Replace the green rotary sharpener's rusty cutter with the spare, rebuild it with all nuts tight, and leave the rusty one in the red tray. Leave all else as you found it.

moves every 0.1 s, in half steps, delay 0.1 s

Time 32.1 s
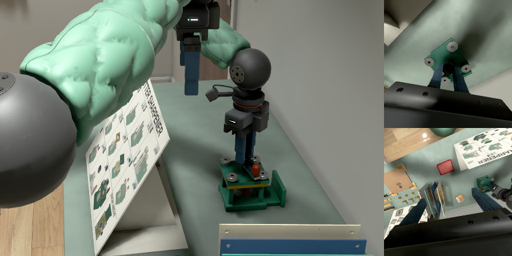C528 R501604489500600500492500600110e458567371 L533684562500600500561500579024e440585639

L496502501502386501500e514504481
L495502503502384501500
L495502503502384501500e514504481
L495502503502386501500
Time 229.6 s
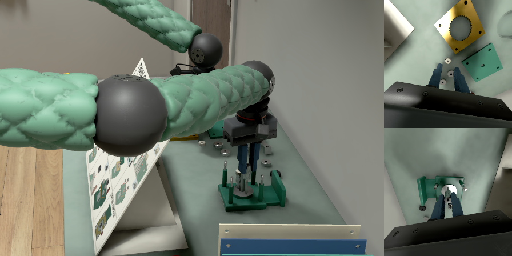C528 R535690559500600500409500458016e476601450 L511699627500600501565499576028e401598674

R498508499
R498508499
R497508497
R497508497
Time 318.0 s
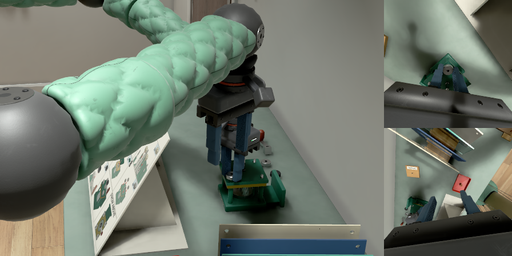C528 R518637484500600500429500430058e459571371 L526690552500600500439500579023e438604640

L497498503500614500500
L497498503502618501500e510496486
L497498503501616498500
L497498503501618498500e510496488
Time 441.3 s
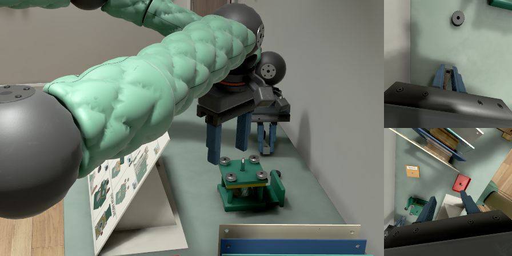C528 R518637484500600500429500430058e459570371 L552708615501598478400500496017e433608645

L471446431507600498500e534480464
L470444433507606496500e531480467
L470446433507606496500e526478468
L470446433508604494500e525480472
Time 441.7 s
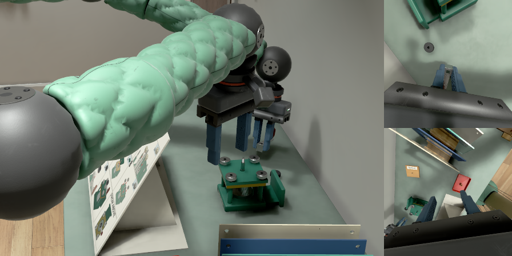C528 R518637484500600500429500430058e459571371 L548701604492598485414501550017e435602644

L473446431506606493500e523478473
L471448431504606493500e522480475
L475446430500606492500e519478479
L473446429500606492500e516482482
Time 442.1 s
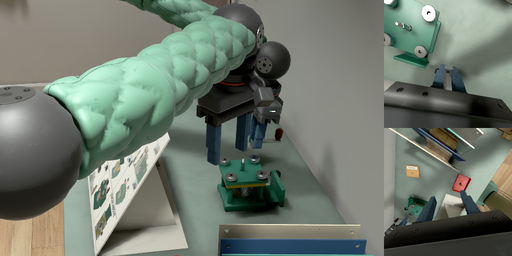C528 R518637484500600500429500430058e459570371 L541689588490599498481500598017e437595643

L475450432498600493500e516490482
L476448432498596493500e513488483
L480456442495584494500e513488483
L483466453497568497500
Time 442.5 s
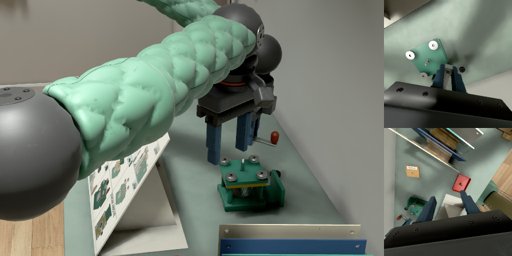C528 R518637484500600500429500430058e459571371 L537679574496600503551500586017e437589643

L485474460497560497500
L486484462497552497500
L488500469496542499500
L490518476496532499500
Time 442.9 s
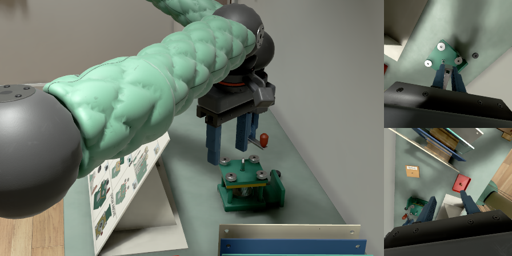C528 R518637484500600500429500430058e459570371 L534674566499600502581500559017e438587642

L493528488498518499500
L495526494e514518481
L498514499
L498502499
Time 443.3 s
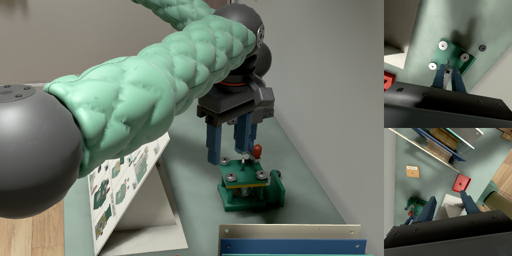C528 R518637484500600500429500430058e459570371 L533679562500600500591500542017e438590641

hold
hold
hold
hold
L498498501
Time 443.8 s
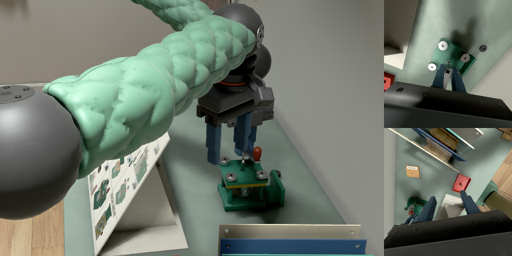C528 R518637484500600500429500430058e459570371 L533680562500600500591500542017e439590641

hold
hold
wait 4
L498498499
L498502499
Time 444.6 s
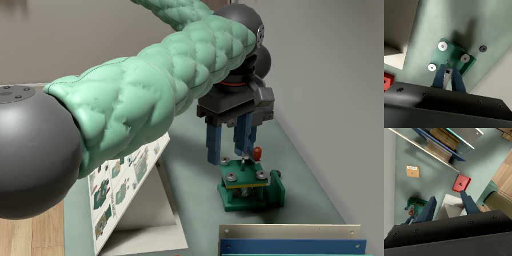C528 R518637484500600500429500430058e459570371 L533680563500600500591500542017e438590641

L498506499
L498508499
L498508499
L496506499
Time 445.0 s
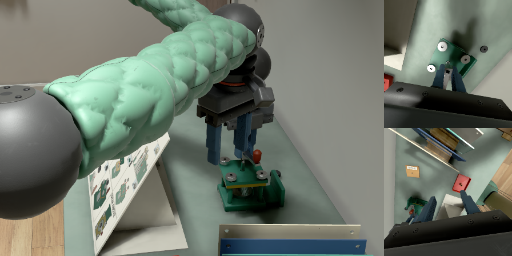C528 R518637484500600500429500430058e459570371 L533682563500600500591500542017e439591641

L496506499
L498508499
L498508499
L499508498
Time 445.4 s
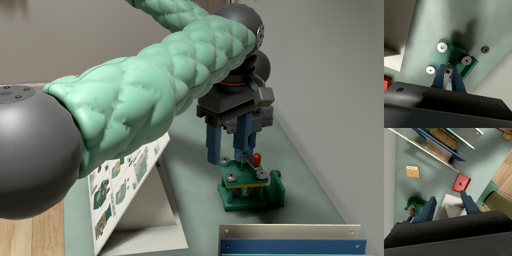C528 R518637484500600500429500430058e459570371 L533685563500600500591500542017e439592641

L498508499
L496496499
hold
hold
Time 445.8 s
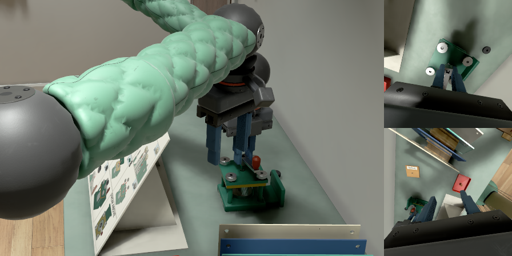C528 R518637484500600500429500430058e459570371 L533686562500600500591500542017e439593641

hold
L498496499
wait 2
L500498500
hold
L500498500500492500500
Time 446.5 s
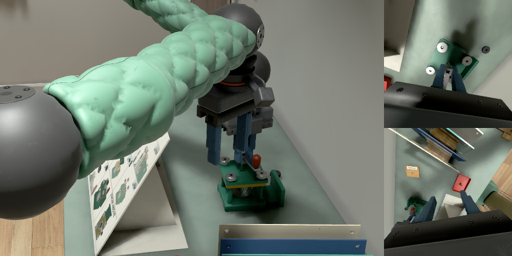C528 R518637484500600500429500430058e459570371 L533685563500600500591500542017e439593641

L498498501501488498500
L496496501501504498500
L496496501500522500500
L495496496500516500500
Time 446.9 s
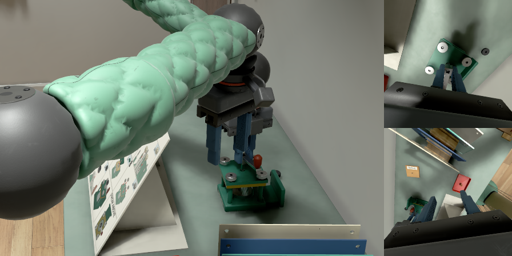C528 R518637484500600500429500430058e459570371 L533685563500600500590500545017e439593641

L495496496500494500500
L497496497500482500500
L499496498500484500500
L501496498500504500500e514504481
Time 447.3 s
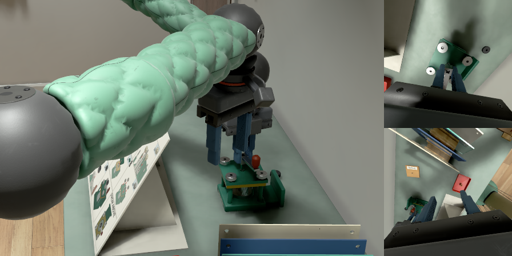C528 R518637484500600500429500430058e459570371 L533685562500600500591500542017e439593641

L501496498500522500500
L500496500500514500500
L500496500500496500500
L498496501498490499500
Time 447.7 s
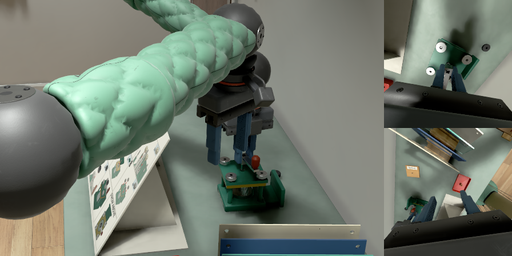C528 R518637484500600500429500430058e459570371 L533685562500600500593500538017e439593640

hold
L496498501
hold
hold
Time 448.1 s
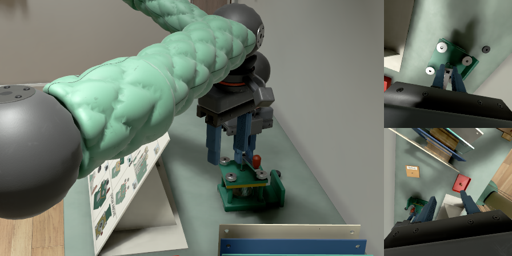C528 R518637484500600500429500430058e459570371 L533685563500600500591500542017e439593641

hold
L498498499
L498502499
L498506499
L498506499
L498506499
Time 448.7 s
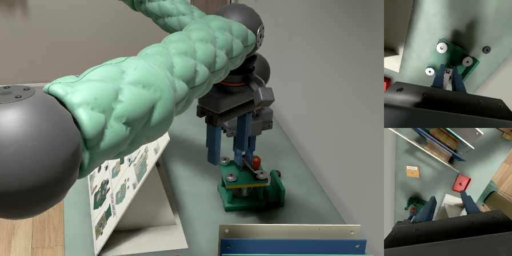C528 R518637484500600500429500430058e459570371 L533687563500600500591500542017e439594641

L498506499
L496506499
L496506499
L498506499
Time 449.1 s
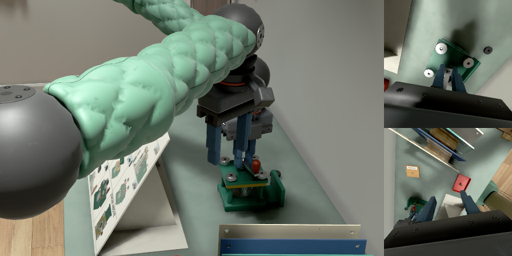C528 R518637484500600500429500430058e459570371 L533688563500600500591500542017e439595640

L498506499
L498504499
hold
L498496499
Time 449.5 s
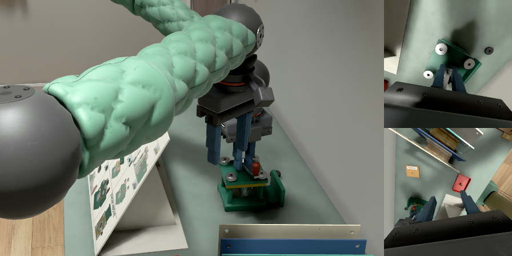C528 R518637484500600500429500430058e459570371 L533690563500600500591500542017e439596640

hold
hold
hold
hold
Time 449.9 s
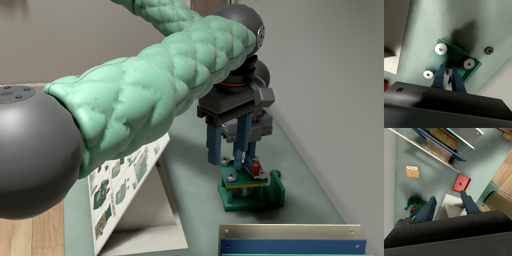C528 R518637484500600500429500430058e459570372 L533690563500600500591500542017e439596640

hold
L496496499500500500513
hold
hold
hold
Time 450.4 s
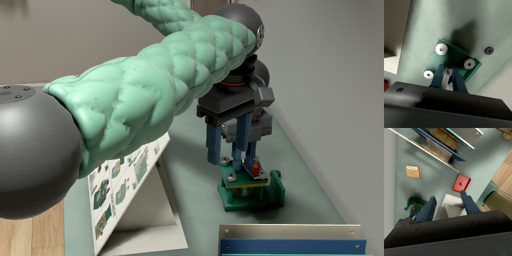C528 R518637484500600500429500430058e459570371 L533690562500600500591500542021e439596640

hold
L498498499
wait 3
L498478499
L498456499
L498436499
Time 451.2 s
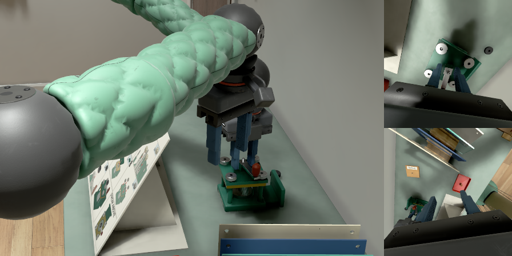C528 R518637484500600500429500430058e459570371 L533688562500600500591500542030e439595640

L498428499500498500500e506476493
L503434503502486501500e510478488
L508452509502472501500e510484486
L512476514500458500500
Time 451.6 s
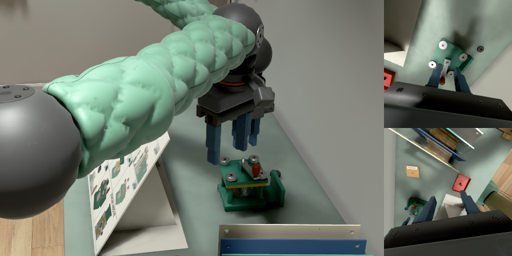C528 R518637484500600500429500430058e459570371 L533675563500600500588500548030e438589642

L514492517500450500500
L515506519500444500500
L518508522500436500503e516514480
L523512528500420500500e514516481
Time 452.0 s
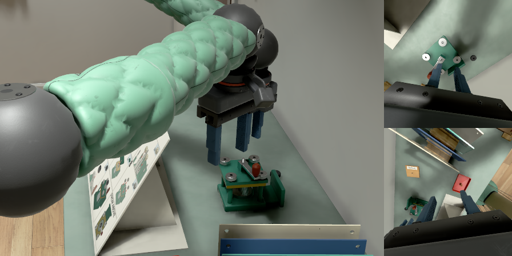C528 R518637484500600500429500430058e459570372 L537674567500600500565500576030e438589642

L528512533501406498500e514520481
L531514536501396498500e515522479
L532518539500392500500e521522473
L533518537500394500500e519522472
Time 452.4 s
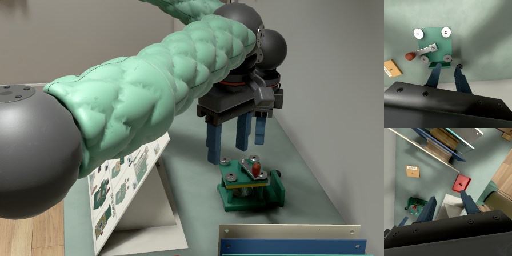C528 R518636484500600500429500430058e459570371 L542677573500600500512500599033e438590641

L532518539500390500500e521524471
L533516537501392498500e524522468
L531520536501392498503e522530469
L531526534501396498500e523534465
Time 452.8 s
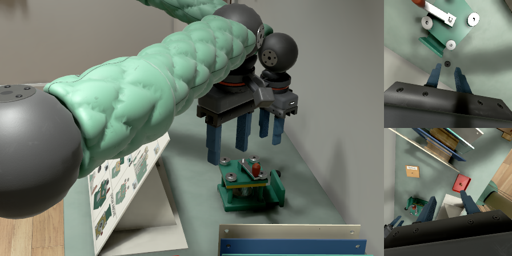C528 R518637484500600500429500430058e459570371 L550682581500600500439500579033e440592639

L528540533500402500500e524538461
L522552525500426500500e525542457
L509558513500460500500e522546461
L501552504502484499500
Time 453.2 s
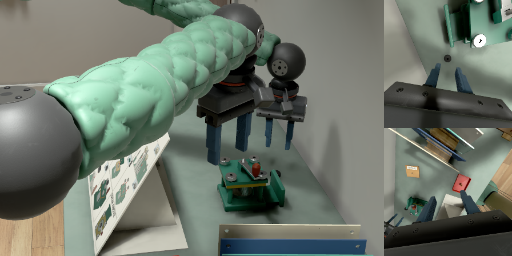C528 R518637484500600500429500430058e459570371 L556690588500600500403500525036e442597635

L499534502502496499500
L498516499
hold
hold
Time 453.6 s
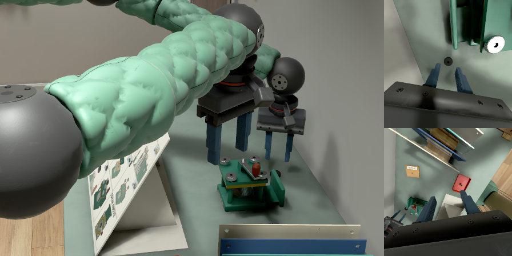C528 R518637484500600500429500430058e459570371 L556699588500600500402500518036e443602633

hold
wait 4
L496512499
L496530499
L494544498
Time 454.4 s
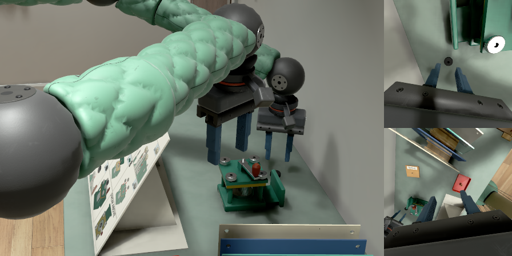C528 R518637484500600500429500430058e459570371 L556700588500600500402500518036e443602633

L496542499
L496536499
L498524499e516526467
L496512499
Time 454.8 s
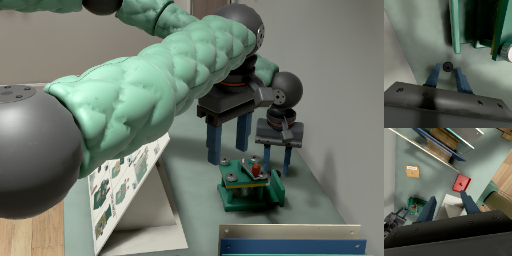C528 R518637484500600500429500430058e459570371 L556709588500600500402500518036e444607631

hold
hold
L498496499498500499482
hold
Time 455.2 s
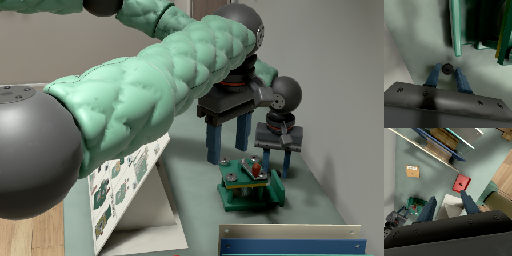C528 R518637484500600500429500430058e459570371 L556711588500600500402500518036e444608631

hold
hold
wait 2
L498476499502500501490
L497454497502498501500
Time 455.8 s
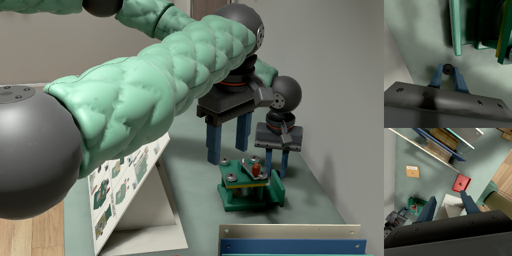C528 R518637484500600500429500430058e459570371 L556711588500600500402500518025e444608631

L491424489500494500500
L479406479500490500500e500462506
L467398465500482500500e500450508
L454406453500476500500
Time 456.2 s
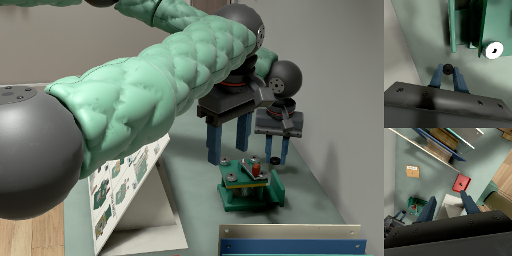C528 R518637484500600500429500430058e459570371 L555700587500600500401500515025e442601635

L445418440500470500500
L442432437499468502500
L447446440499470502500
L453456446499472502500e507482492
